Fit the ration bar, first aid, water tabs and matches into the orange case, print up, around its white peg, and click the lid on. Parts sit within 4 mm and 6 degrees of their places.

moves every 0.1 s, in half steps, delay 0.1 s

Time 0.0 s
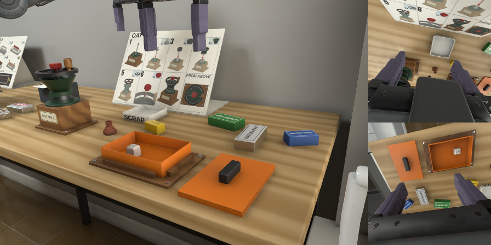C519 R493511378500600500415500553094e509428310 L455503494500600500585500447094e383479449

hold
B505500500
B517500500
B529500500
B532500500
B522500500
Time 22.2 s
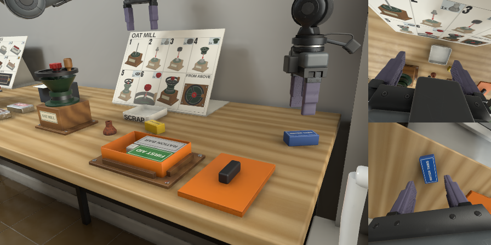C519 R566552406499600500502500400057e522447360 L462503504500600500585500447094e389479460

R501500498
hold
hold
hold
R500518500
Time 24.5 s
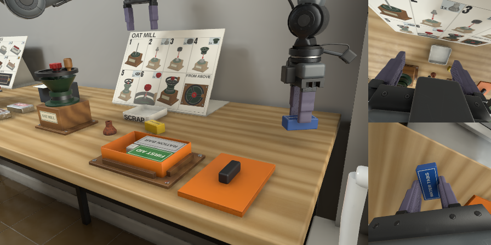C519 R563553406500600500504500400036e522448359 L462503504500600500585500447094e389479460

R396460496499474502500
R379486493498466500500
R377496494500462502500
R377500492500458502500
R377502494500458502500
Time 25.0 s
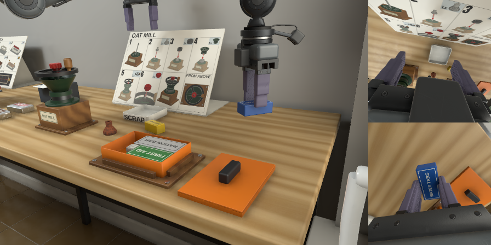C519 R530545404500600500537500407036e522440341 L462503504500600500585500447094e389479460

R375502494500460502500e499498494
R377500494500460500500
R379498493500458500500
R377500494499458502500
R377502494499460502500
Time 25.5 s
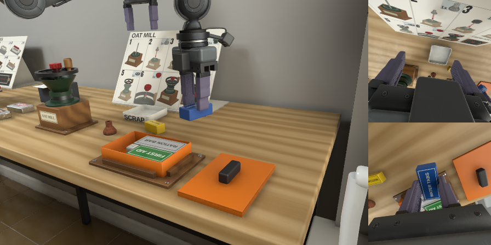C519 R496545403500600500570500429036e521442342 L462503504500600500585500447094e389479460

R380504495500464500500
R383516493500472500500
R392528495500480500500
R421536496500490500500e486548544
R452536499500496502500
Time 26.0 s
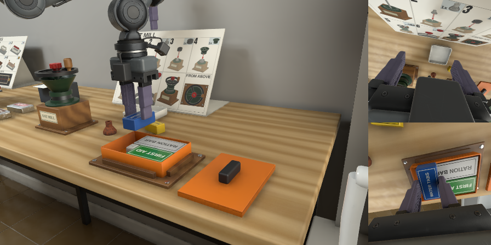C519 R468550401500600500585500447036e519454352 L462503504500600500585500447094e389479460

R481522498
R495508497500500500500
R502500500
hold
hold
hold
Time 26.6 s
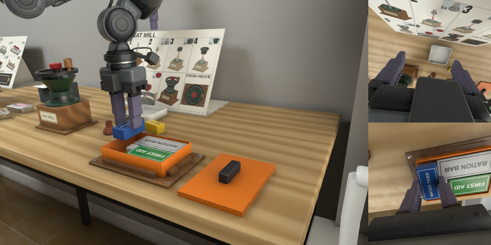C519 R464554401500600500585500447036e518458356 L462503504500600500585500447094e389479460

R500508500
R500518500
R500522500
R500520500
R500518500
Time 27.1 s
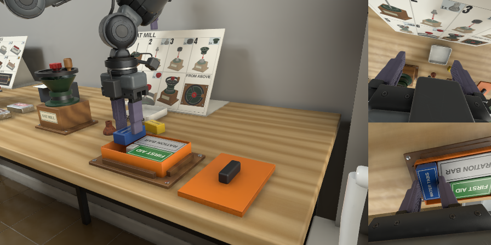C519 R464558401500600500585500447036e517460356 L462503504500600500585500447094e389479460

R500516500
R500510500
R500504500
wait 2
R500500500500500500510
R500500500500500500509
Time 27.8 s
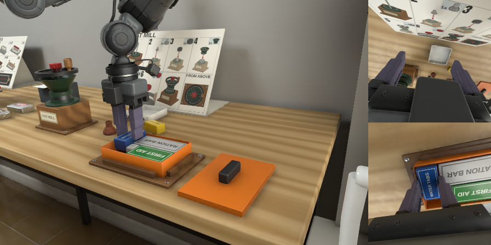C519 R464560401500600500585500447036e516461355 L462503504500600500585500447094e389479460

hold
hold
hold
hold
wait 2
R500480500500500500504
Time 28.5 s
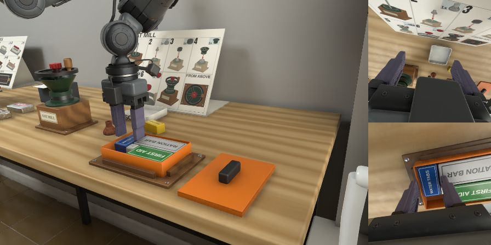C519 R464560401500600500585500447045e516461355 L462503504500600500585500447094e389479460

R500458502500498500500
R505450511500486500500
R507454523500472500500
R511464537500456500500
R511474549500442500500
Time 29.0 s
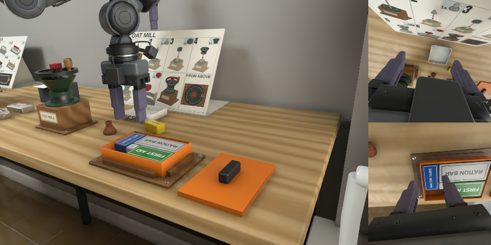C519 R466549406500600501594500466049e518457359 L462503504500600500585500447094e389479460

R515486554500436500500
R515494556500434500500e501490549
R517498556500432500500e504478559
R517500556500432500500e503478555
R517502556500432500500
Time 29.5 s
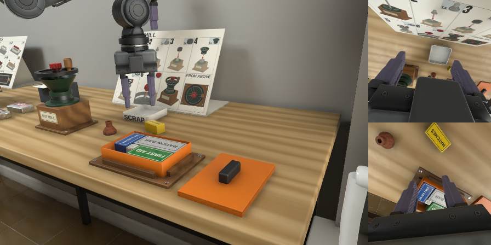C519 R470547421500600500596500529049e519453373 L462503504500600500585500447094e389479460

R515506554500436500500
R515510554500446500500
R514514552500460500500
R513520546500478500500
R510524535500492500500
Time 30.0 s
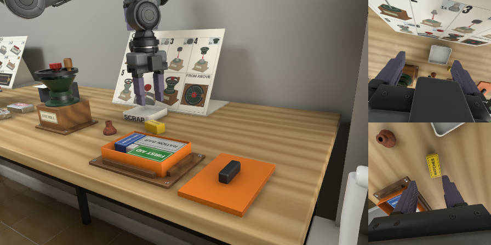C519 R474550434500600499575501567049e518453382 L462503504500600500585500447094e389479460

R505516519502498500500
hold
hold
R502500500500500500500
hold
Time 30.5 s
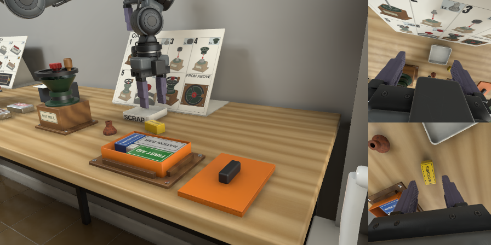C519 R475552438500600500573500568049e516454385 L462503504500600500585500447094e389479460

R500508498
R498524499
R497542497
R498552499
R498550499
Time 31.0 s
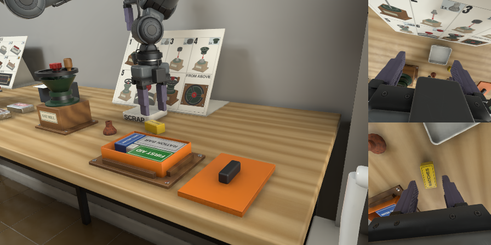C519 R474561438500600500573500568049e514458385 L462503504500600500585500447094e389479460

R500536498
R502520500500500500475
R500508500
hold
R500502500
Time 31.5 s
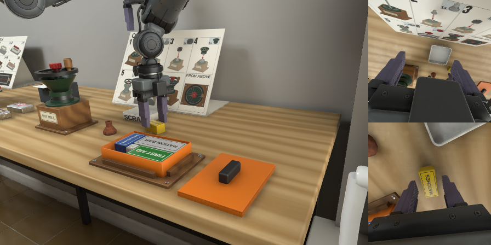C519 R474566437500600500573500568041e513460385 L462503504500600500585500447094e389479460

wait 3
R500500500500500500495
hold
hold
R500476500
R499446496
R495420481500498500500
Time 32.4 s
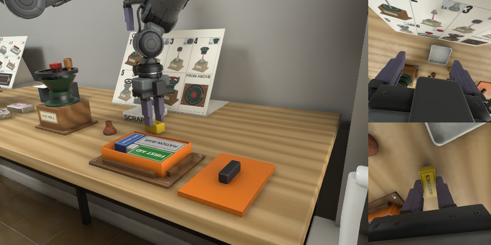C519 R474562437500600500573500568028e514458385 L462503504500600500585500447094e389479460

R488410456500492500500
R477434421500486500500
R469468392498482500500
R463490377498480500500
R463500379500478500500
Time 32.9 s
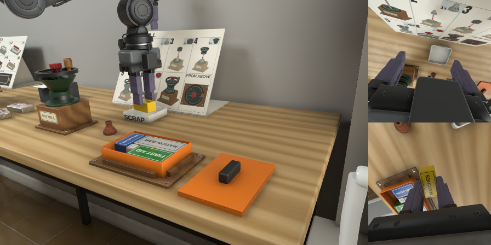C519 R469546421500600500566500575028e520452374 L462503504500600500585500447094e389479460

R466514383500480500500e504498429
R468524390498484500500
R474532418498490500500
R484536448
R494524477
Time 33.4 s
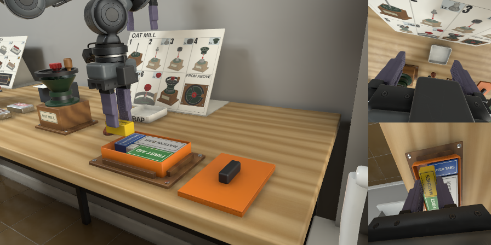C519 R460551392500600500553500585028e520452355 L462503504500600500585500447094e389479460

hold
hold
hold
R500508500
R500518500
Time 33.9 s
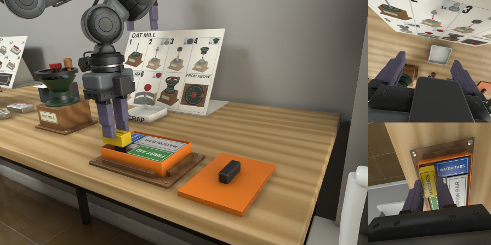C519 R460554389500600500553500585028e520453353 L462503504500600500585500447094e389479460

R500522500
R500520500
R500520500
R500518500
R498510500
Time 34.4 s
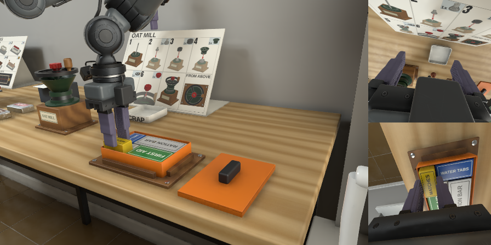C519 R460559389500600500553500585028e519455353 L462503504500600500585500447094e389479460

hold
hold
hold
R502500500500500500510
R502500500500500500509
hold
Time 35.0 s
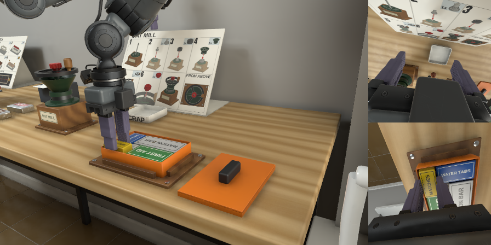C519 R460560389500600500553500585028e519456353 L462503504500600500585500447094e389479460

hold
hold
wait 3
R500480500500500500508
R502458500
R511446495500508500500
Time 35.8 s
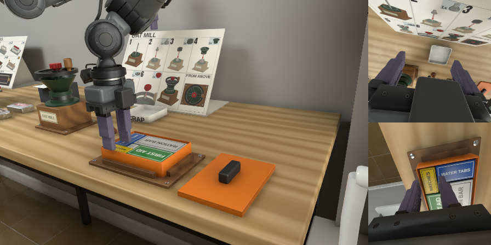C519 R460557389500600500553500585037e519454352 L462503504500600500585500447094e389479460

R524444490500520500500
R541456482500534500500
R555472479500546500500
R562486475500556500500
R564494475500562500500
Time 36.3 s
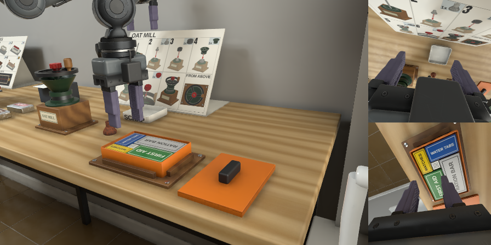C519 R468546385500600500572500569045e521443341 L462503504500600500585500447094e389479460

R564498475500564500500
R563500473500564500500
R565500472500564500500
R566500474500562500500
R566500474500562500500
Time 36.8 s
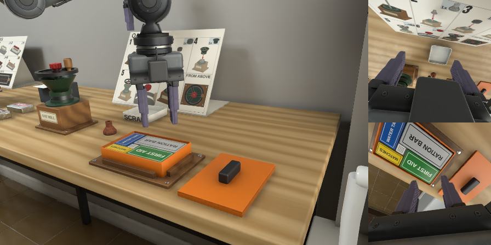C519 R488545377500600500600500509045e517429323 L462503504500600500585500447094e389479460

R564500475500562500500
R564502475500560500500
R564504475500554500500
R563506473500542498500
R564510475500530498500
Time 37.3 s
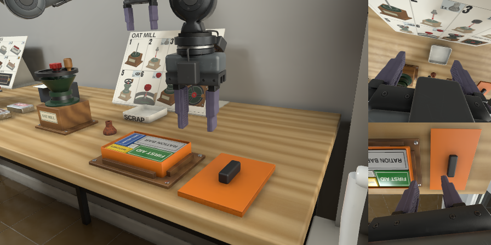C519 R506546370500600500589500455045e514423317 L462503504500600500585500447094e389479460

R555516479500516500500
R541518484500506500500
R522512491
hold
hold
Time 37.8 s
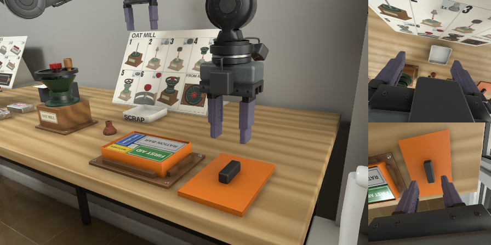C519 R517549365500600500584500445045e514423317 L462503504500600500585500447094e389479460

hold
R500522500
R498546500
R497566503
R498574500
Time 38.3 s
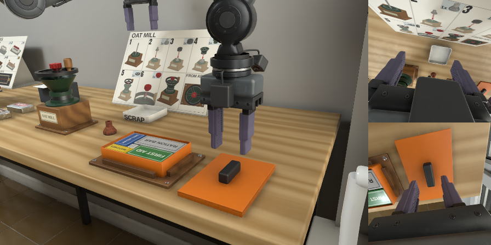C519 R517558365500600500584500445045e516428321 L462503504500600500585500447094e389479460

R500558500
R500536498500500500467
R500516500
R500506502
hold
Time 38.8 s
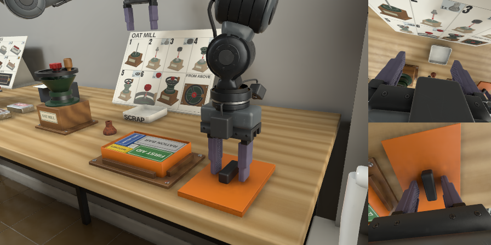C519 R517568365500600500584500445045e517434325 L462503504500600500585500447094e389479460

hold
hold
hold
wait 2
R500476500500500500490
R500452500
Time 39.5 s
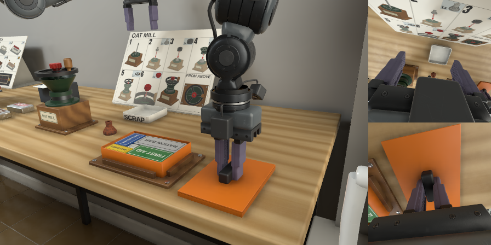C519 R517566365500600500584500445019e517433325 L462503504500600500585500447094e389479460

R497434503500502500500
R487428507500506500500
R477436514500518500500
R467452518500532500500
R458468524500546500500
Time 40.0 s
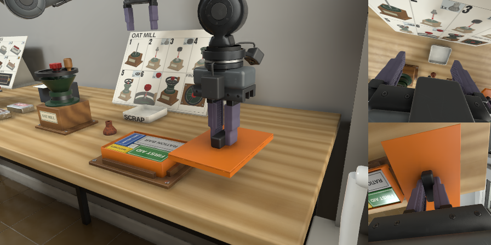C519 R512549368500600500575500434019e514424318 L462503504500600500585500447094e389479460

R453480527500558500500
R448490531500566502500
R448496531500568502500
R448498531498566500500
R448500531498566500500
